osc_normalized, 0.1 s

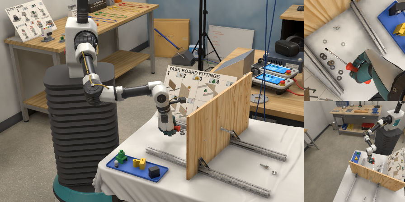R 449 -535 828, 40 62 -68, -20 -67 -72, 16, tips 13 30 124, 18 62 125, 4 62 125, -13 62 121, -29 58 109. Base. Camera 180 -2319 1853, 8 90 -44, 99 -11 -3

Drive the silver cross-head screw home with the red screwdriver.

[0.007, 0.007, 0.003, 0.099, -0.017, -0.041, 0.97, 0.000, 0.000, 0.000, 0.000, 0.000, 0.000, 0.000, 0.000, 0.000, 0.000, 0.000, 0.000, 0.000, 0.000, 0.000, 0.000, 0.000, 0.000]
